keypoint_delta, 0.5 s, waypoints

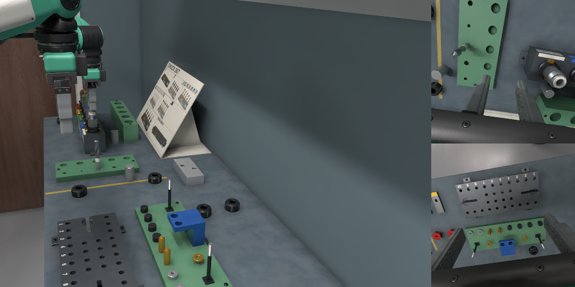R -266 234 670, 0 100 0, -40 0 92, 110. L -375 365 1177, -1 100 0, -38 0 92, 36. Base. Camera 568, 2 38 93, 100 -6 0

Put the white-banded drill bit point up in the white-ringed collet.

R500500501500500499500500499 L530560410500500500500500500 B500500500
